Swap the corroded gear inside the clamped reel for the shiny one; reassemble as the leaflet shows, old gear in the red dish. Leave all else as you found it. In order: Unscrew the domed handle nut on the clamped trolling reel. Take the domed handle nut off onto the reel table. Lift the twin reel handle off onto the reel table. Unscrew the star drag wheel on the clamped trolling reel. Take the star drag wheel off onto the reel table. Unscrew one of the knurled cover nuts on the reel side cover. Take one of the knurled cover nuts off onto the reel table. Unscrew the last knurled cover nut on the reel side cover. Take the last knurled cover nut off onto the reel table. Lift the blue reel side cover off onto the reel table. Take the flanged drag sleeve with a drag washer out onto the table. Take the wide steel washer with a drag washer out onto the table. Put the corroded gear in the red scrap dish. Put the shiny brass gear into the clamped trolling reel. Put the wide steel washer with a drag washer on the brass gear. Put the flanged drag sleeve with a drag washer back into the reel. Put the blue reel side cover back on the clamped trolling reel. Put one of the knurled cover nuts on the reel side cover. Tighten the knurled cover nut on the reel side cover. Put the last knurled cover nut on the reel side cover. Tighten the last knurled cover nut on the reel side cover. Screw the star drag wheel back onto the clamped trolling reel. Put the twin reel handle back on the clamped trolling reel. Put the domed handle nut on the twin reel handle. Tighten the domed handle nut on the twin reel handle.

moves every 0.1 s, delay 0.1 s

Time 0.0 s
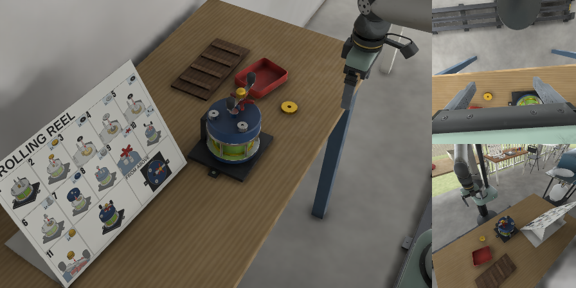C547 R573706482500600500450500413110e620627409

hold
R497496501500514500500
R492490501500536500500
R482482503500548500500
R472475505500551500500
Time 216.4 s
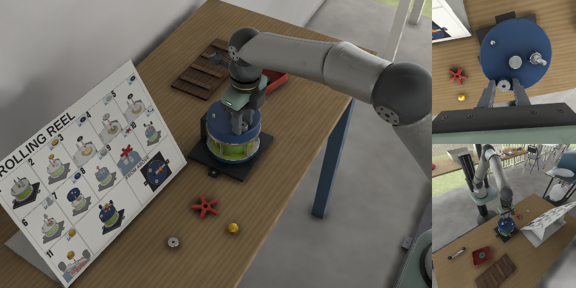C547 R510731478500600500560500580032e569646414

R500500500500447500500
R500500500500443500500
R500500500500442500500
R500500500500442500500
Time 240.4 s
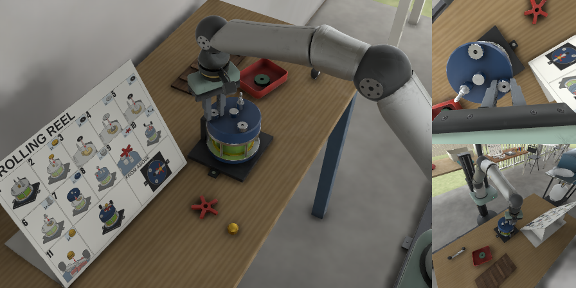C547 R494730488500600499407500463023e567656438

R499500502501558500500
R499500502501558500500
R499500502501558499500
R500500502501558499500
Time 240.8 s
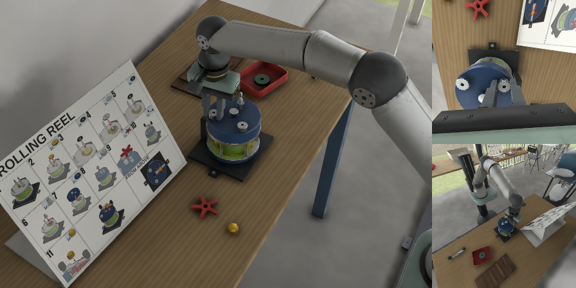C547 R493730488500600499413500549023e564656433

R500500502501558500500
R500500501501557500500
R500500501501557499500
R500500501500558499500
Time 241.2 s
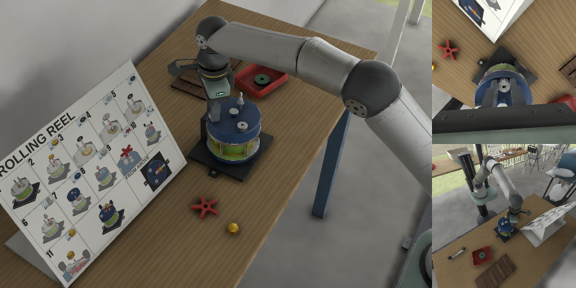C547 R493730488500600500484500599023e560657429

R500500501500551500500
R500500500501538500500
R500500500501523500500
R500500500500509500500
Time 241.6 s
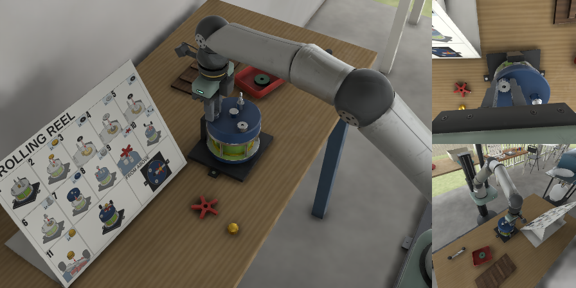C547 R493730488500600500555500583023e557659426

hold
hold
R500500500500500500510
hold
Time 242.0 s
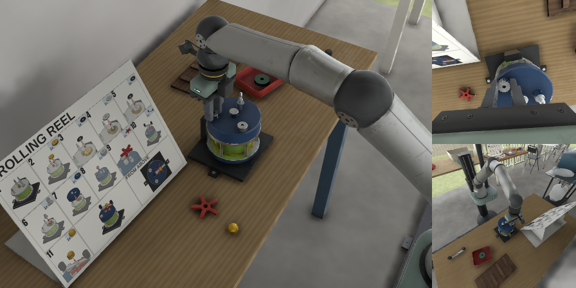C547 R493730488500600500562500578023e557659425

hold
hold
R500500500500487500500
R500500500500463500500
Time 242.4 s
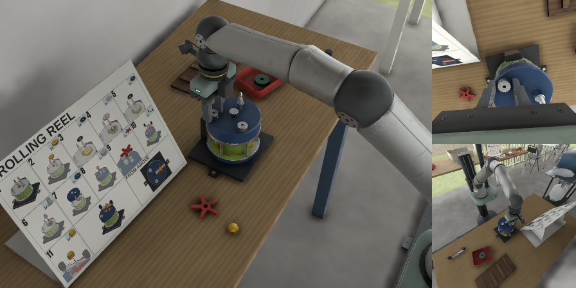C547 R493730488500600500560500580033e557659425

R500500500500447500500
R500500500500443500500
R500500500500442500500
R500500500500442500500
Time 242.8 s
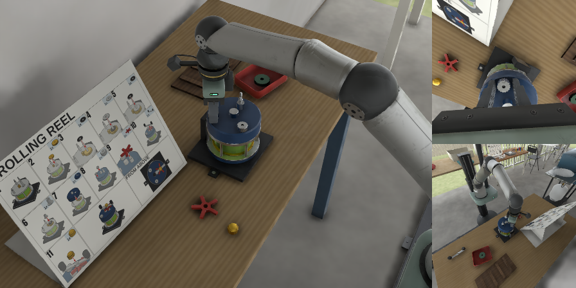C547 R493731488500600500485500599033e560658429

R500500500500442500500
R500500500500442500500
R500500500500442500500
R500500500500443500500
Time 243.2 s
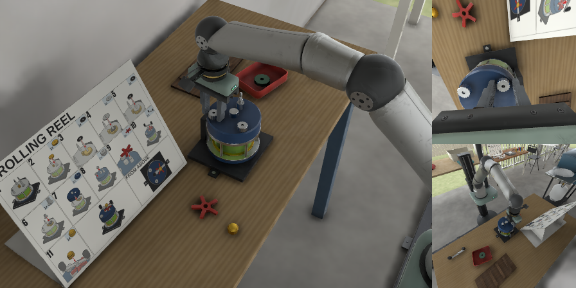C547 R493731488500600500413500550033e563657433

R500500500499443500500
R500500500499442500500
R500500500500442500500
R500500500500442500500
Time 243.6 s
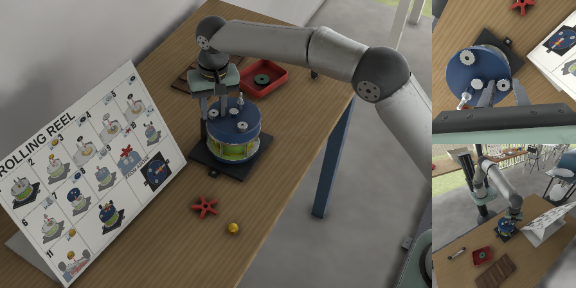C547 R493731488500600500407500464033e566656437

R500500500500443500500
R500500500500443500500
R500500499500442500500
R500500500500442500500
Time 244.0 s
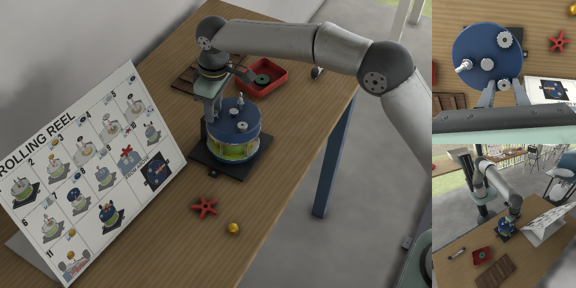C547 R493730488500600500469500405033e569656441

R500500500500442500500
R500500500500442500500
R500500500500442500500
R500500500500443500500
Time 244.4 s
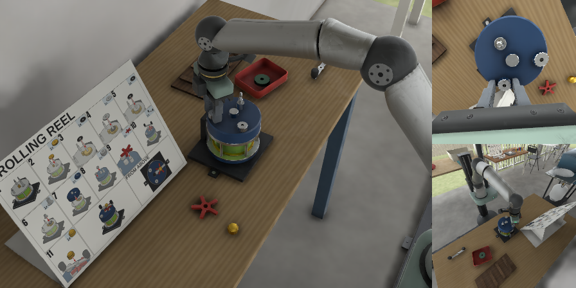C547 R493731488500600500555500417033e572657446

R500500500500443500500
R500500501500442500500
R500500501500442500500
R500500500500442500500
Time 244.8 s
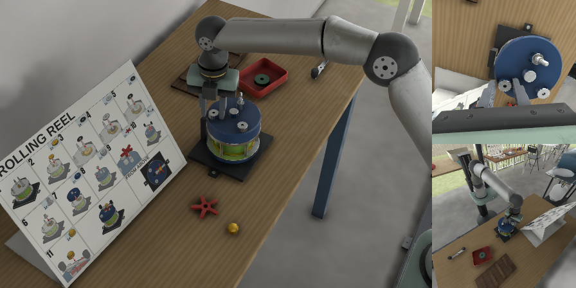C547 R493730488500600500600500491033e574658450

R500500500500442500500
R500500500500442500500e508506514
R500501500500450500500
R501500500499463500500
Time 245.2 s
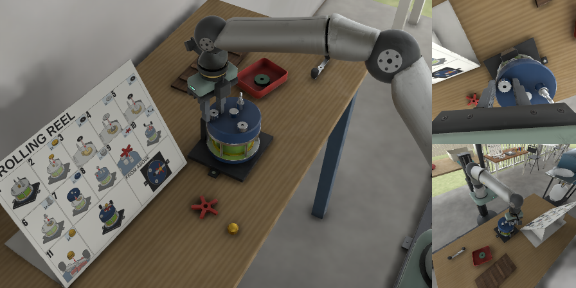C547 R493730488500600500570500571033e577660456

R500500499499477500500
R500500500500491501500
hold
R500500500500500500500
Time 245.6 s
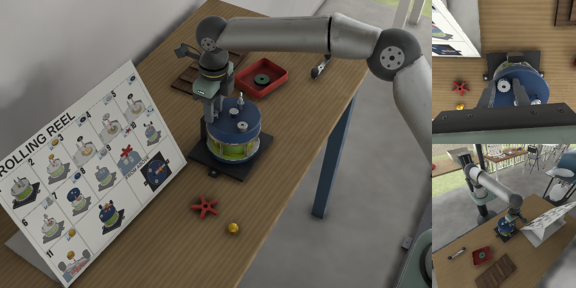C547 R493730488500600500547500588033e578661458

hold
hold
R500499500500500500467
hold
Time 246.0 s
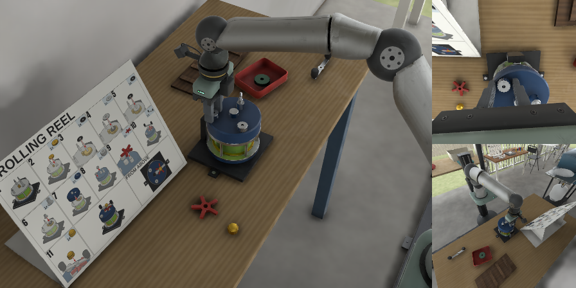C547 R493731488500600500547500588033e578661458

hold
R500500500
R500500500500514500500
R500500500500537500500
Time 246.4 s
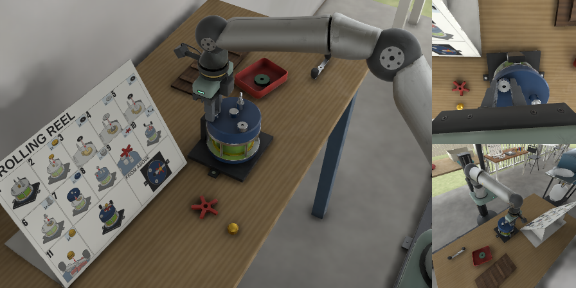C547 R493730488500600500550500587023e578661458

R500500500500553500500
R500500500500557500500
R500500500500558500500
R499500500500558500500
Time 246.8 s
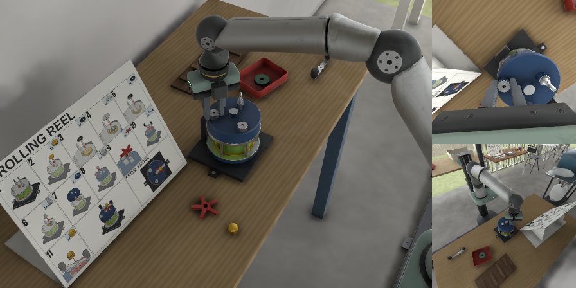C547 R493730488500600500597500525023e576659454

R499500500500558499500
R499500500500558499500
R499500500500557500500
R498500500501558500500
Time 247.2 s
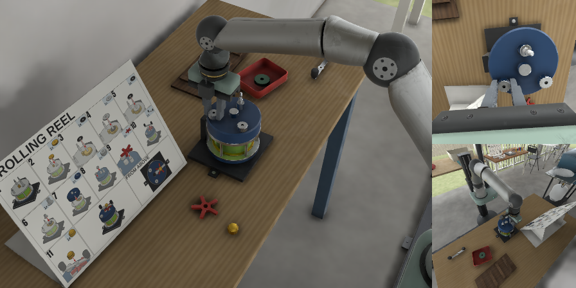C547 R494731488500600499580500440023e574657449

R498500500501558500500
R498500500500558500500
R498500500500558500500
R498500501500557500500
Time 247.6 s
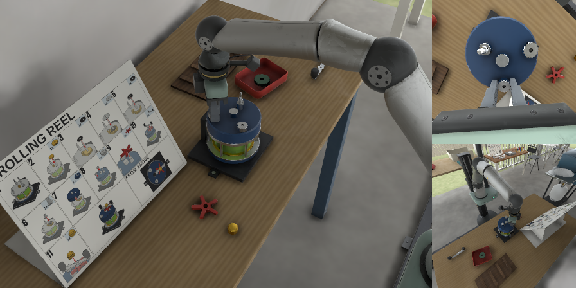C547 R494731488500600500503500400023e571656444

R498500501501557500500
R498500501501558500500
R498500501501558501500
R498500501501558500500
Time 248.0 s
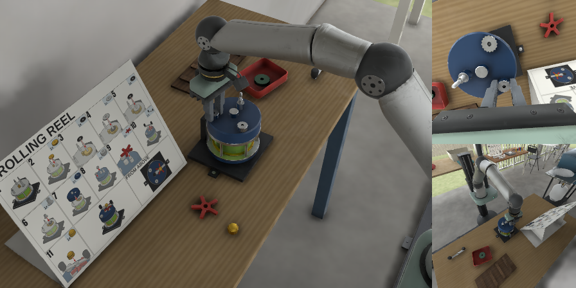C547 R494731488501600499424500434023e568656440

R498500502501558500500
R498500502501558500500
R499500502501558500500
R499500502501558500500
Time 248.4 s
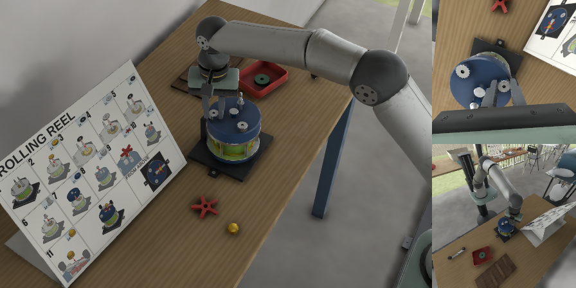C547 R493731488500600499402500518023e565656435

R499500502501558500500
R499500502501557500500
R500500501501557499500
R500500501501558499500
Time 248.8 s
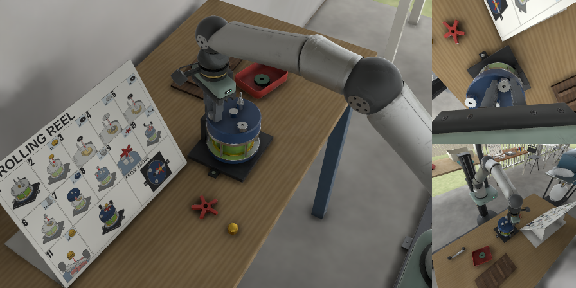C547 R493731488500600499452500588023e562657431

R500500501501558500500
R500500501500558500500
R500500501500551500500
R500500500500537500500
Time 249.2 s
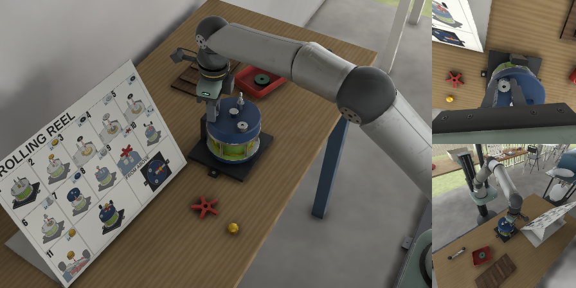C547 R493731488500600500537501593023e558659427

R500500500500522500500
R500500500500510500500
hold
hold
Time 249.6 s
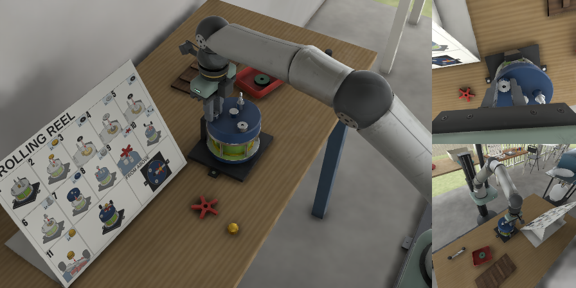C547 R493731488500600500562501578023e557659425

R500500500500499500510
R500500500500499500509
hold
hold
R500500500500496500500
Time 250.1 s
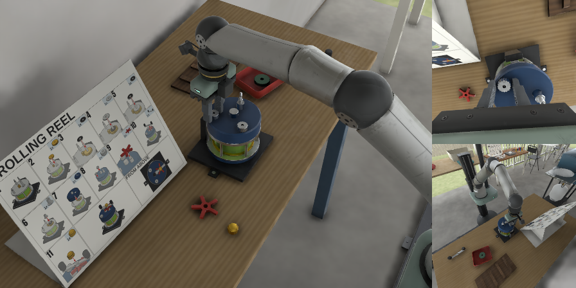C547 R493731488500600500562501579032e557659425

R500500500500476500500
R500500500500454500500
R500500500500444500500
R500500500500442500500
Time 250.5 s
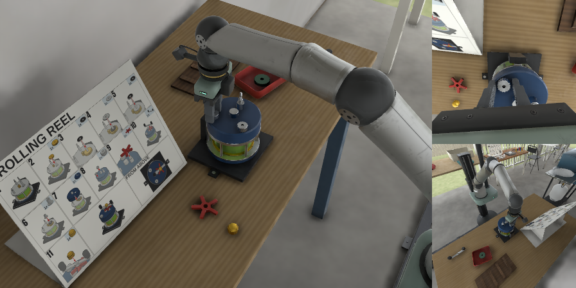C547 R493731488500600500529500596032e558659427

R500500500500442500500
R500500500500442500500
R500500500500442500500
R500500500500442500500
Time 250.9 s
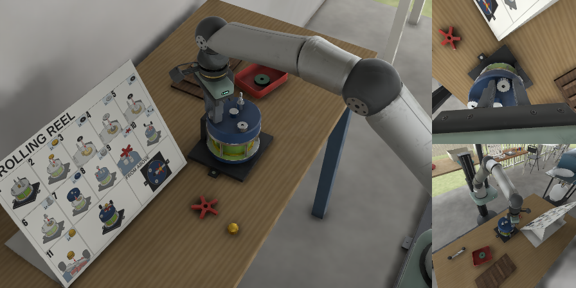C547 R493731488500600500443500582032e562657431

R500500500500442500500
R500500500499443500500
R500500500499443500500
R500500500500442500500
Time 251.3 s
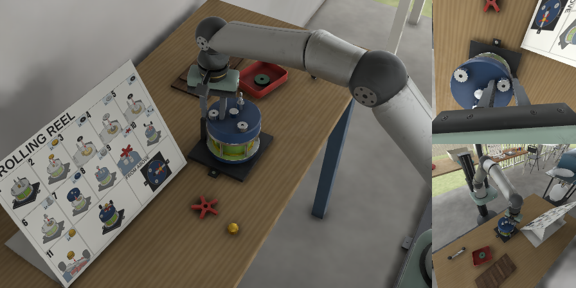C547 R493731488500600500400500508032e565656435

R500500500500442500500
R500500500500442500500
R500500500500443500500
R500500500500443500500
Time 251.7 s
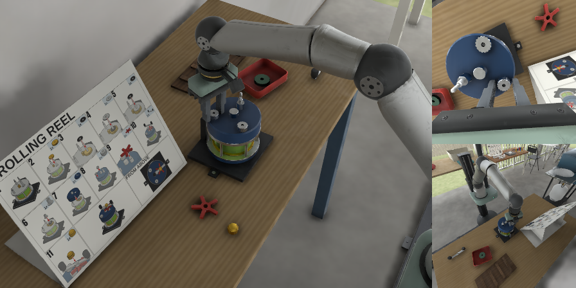C547 R493731488500600500432500427032e568656440

R500500500500442500500
R500500500500442500500
R500500499500442500500
R500500500500442500500
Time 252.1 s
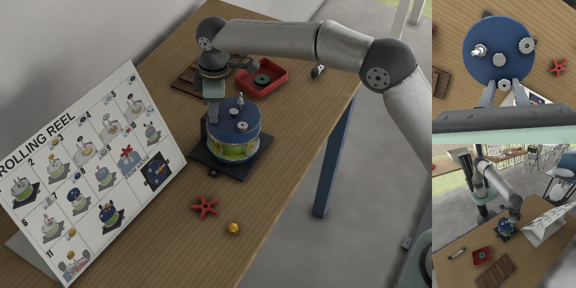C547 R493731488500600500514500401032e571656444

R500500500500443500500
R500500500500443500500
R500500500500442500500
R500500500500442500500e507506514
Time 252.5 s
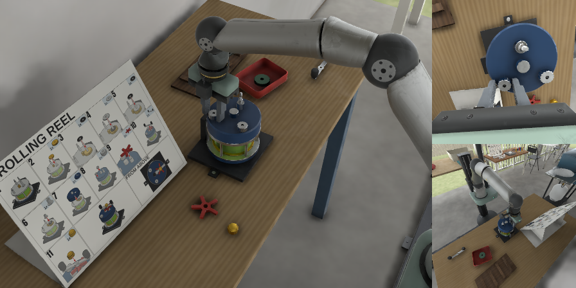C547 R493731488500600500586500448032e573657449

R500500500500442500500
R500500500500442500500
R500500500500443500500
R500501501500445500500
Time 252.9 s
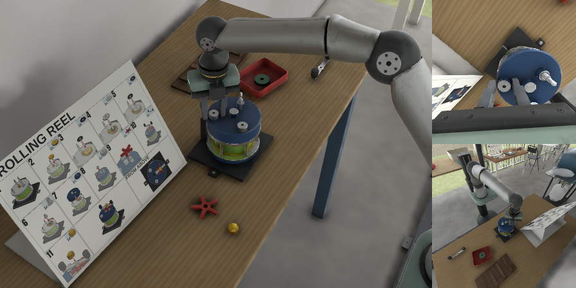C547 R493731488500600500594500535032e576659454

R500500500500456500500
R500500500500470500500
R500500500500484500500
hold
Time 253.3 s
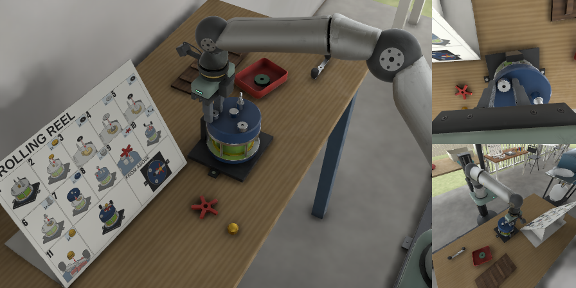C547 R493731488500600500551500586032e578661458

hold
hold
R500500500500500500468
hold
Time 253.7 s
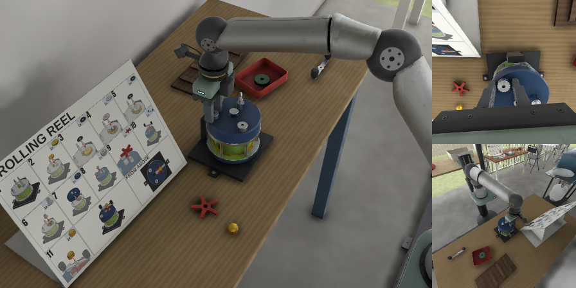C547 R493731488500600500547500588032e578661458

hold
hold
R500500500500514500500
R500500500500537500500
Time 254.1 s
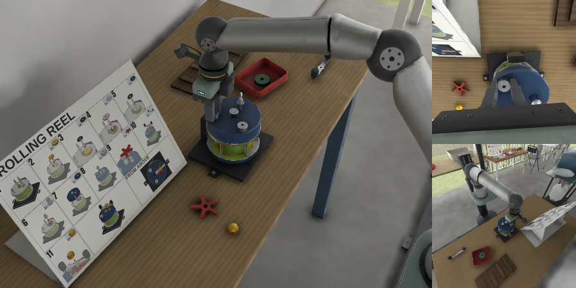C547 R493731488500600500550500587023e578661458

R500501500500553500500
R500501500500557500500
R499501500500557500500
R499501500500558500500
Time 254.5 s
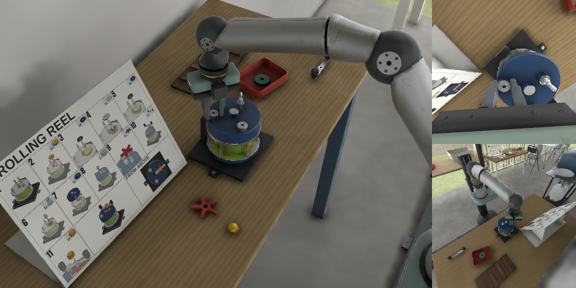C547 R493731488500600500597500525023e576659454

R499501500500558500500
R499501500500558500500
R499501500500558500500
R498501500500557500500
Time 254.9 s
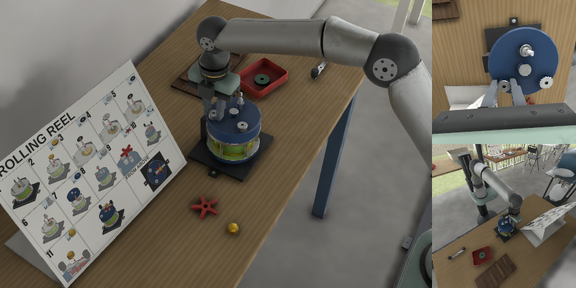C547 R494731488500600500580500440023e574657449

R498501500500557500500
R498501500500558500500
R498501500500558500500
R498501501500558500500
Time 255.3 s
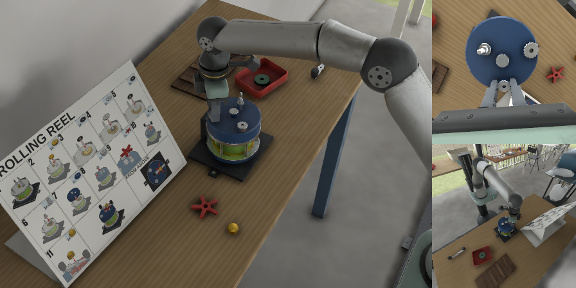C547 R494731488500600500504500400023e571656444

R498501501500558500500
R498501501500558500500
R498501501501558500500
R498501501501557500500
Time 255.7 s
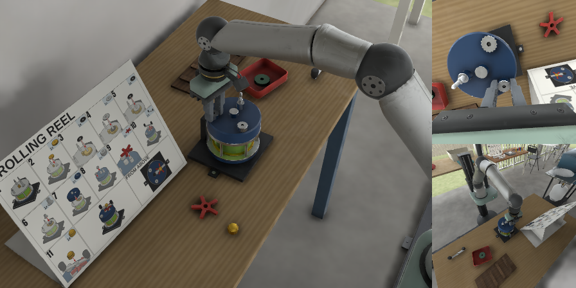C547 R494731488500600499424500435023e568656440

R498501502501557500500
R499501502501558500500
R499501502501558500500
R499501502500558500500
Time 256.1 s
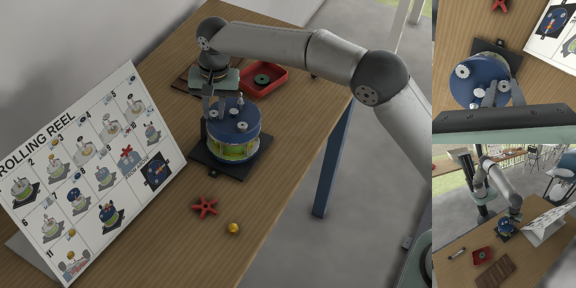C547 R493731488500600500402500518023e565656435

R499501502500558500500
R499501502501558499500
R500501501501558499500
R500501501500558500500
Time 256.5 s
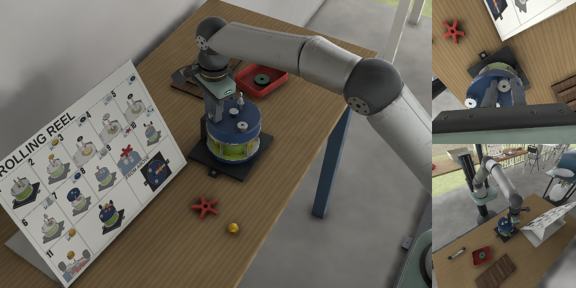C547 R493731488500600500452500588023e562657431

R500501501500557500500
R500501501500557499500
R500501501500551499500
R500501500500538500500
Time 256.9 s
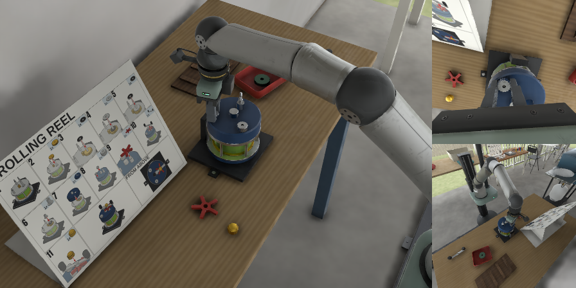C547 R493731488500600499536501593023e558659427

R500501500501524500500
hold
R500500500500503500500
hold
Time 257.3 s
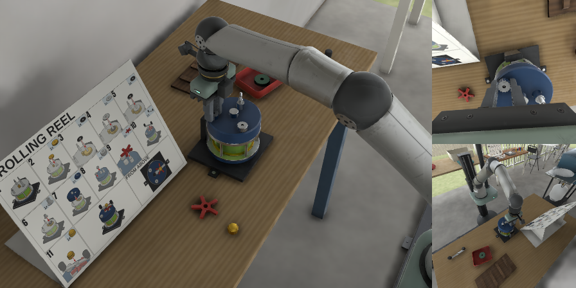C547 R493731488500600500561500579023e557660425

hold
R500500500500500500510
hold
hold
hold
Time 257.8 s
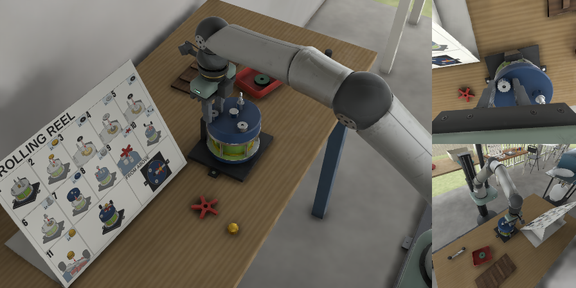C547 R493731488500600500562500579033e557660425

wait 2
R500493500
R500486500500499500500
R500485498500492500500
R500488494500483500500
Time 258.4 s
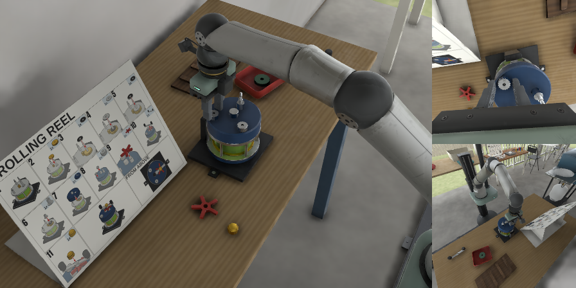C547 R493728488500600500561500579033e557659425

R499493482500473500500
R498498467500464500500
R496505453500460500500
R496512444500459500535
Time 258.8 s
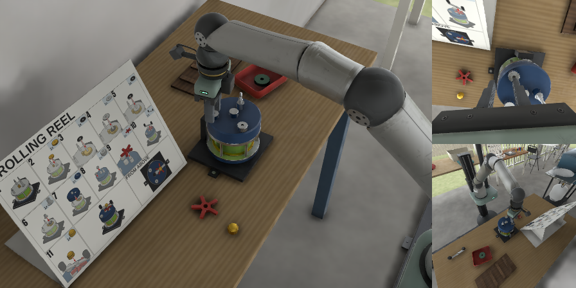C547 R493725480500600500526500597033e561654421

R496524441500459499500
R496535442500459499500e507491485
R496540450499459500500
R497540461499460500500
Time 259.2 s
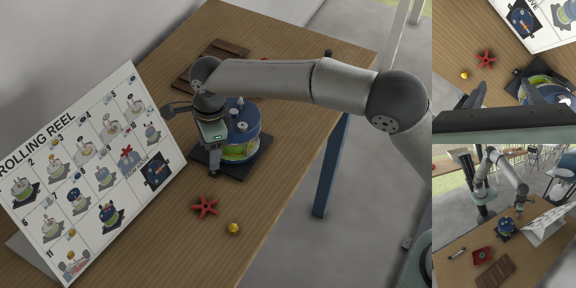C547 R491735455500600500463500593068e566648412

R498540475500465500500
R499537487500471500500
R500527496500484500500
R500517499499495500500
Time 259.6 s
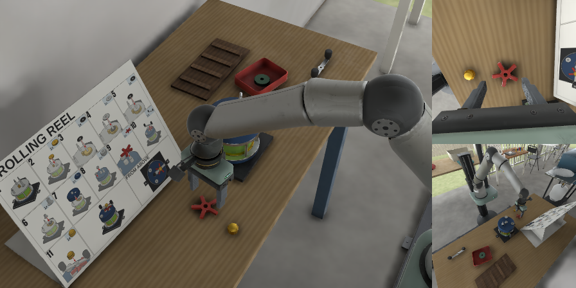C547 R490752442500600501420500560068e563650412

R501507500
hold
hold
hold
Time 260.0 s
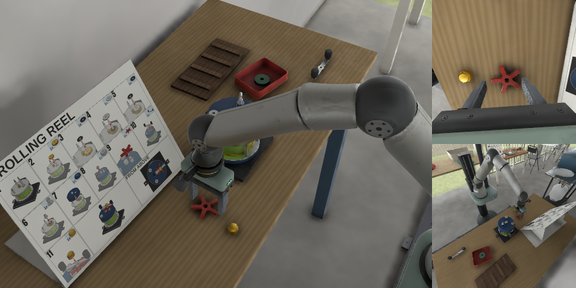C547 R490757442500600500417500556068e562652413

R499506500500501500500
R499512500
R499513500
R500509500
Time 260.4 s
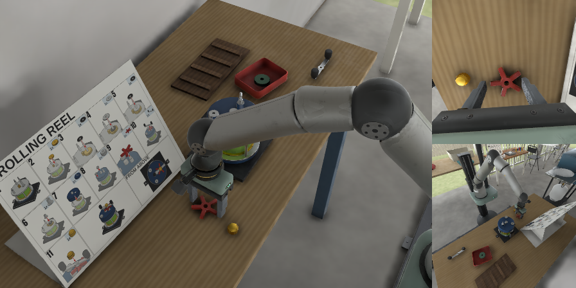C547 R490760442500600500418500557068e560653413

R501505500
hold
R500500500
R500500500500500500483
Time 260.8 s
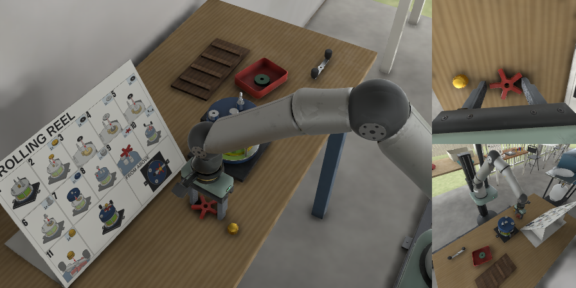C547 R490762442500600500418500557068e559654413

hold
hold
hold
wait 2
R499493500500500500460
